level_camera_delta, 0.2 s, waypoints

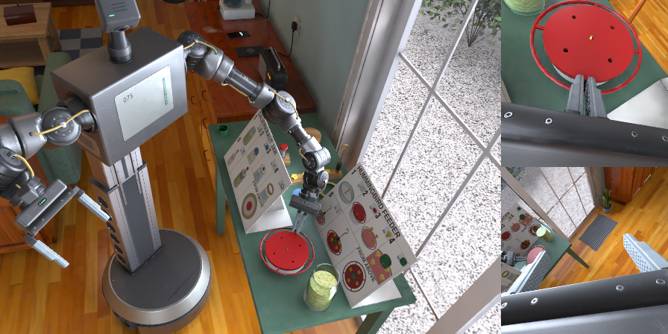R -301 733 469, 73 60 -33, -47 9 -88, 110. L 246 1268 879, -32 64 -70, -91 0 42, 5. Camera 1324, 4 73 68, 100 -6 0

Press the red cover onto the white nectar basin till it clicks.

R499500500 L500511500500500500495
